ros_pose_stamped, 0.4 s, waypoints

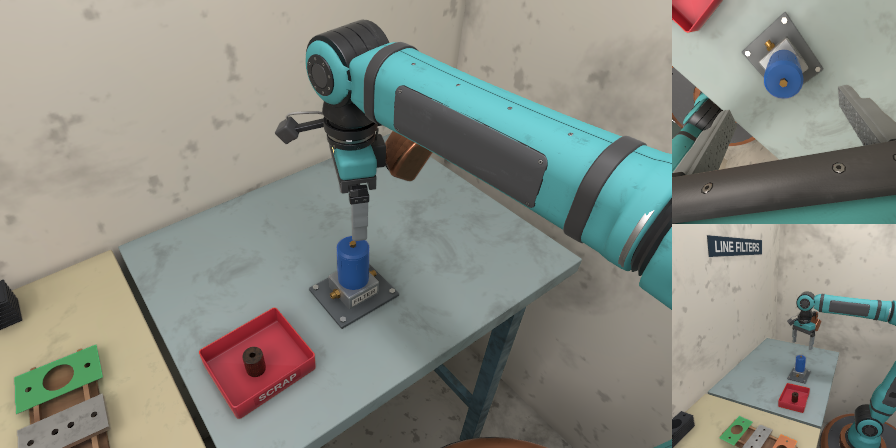R 468 -27 197, 0 0 -100, 83 -56 0, 100. Camera 65 360 674, 56 -49 -67, -68 -73 -3
pose: {position: {x: 0.4679, y: -0.0272, z: 0.1974}, orientation: {x: 0.884, y: 0.468, z: -0.002, w: 0.001}}
gripper: {position: 0.1000}

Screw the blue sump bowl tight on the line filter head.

finished: true
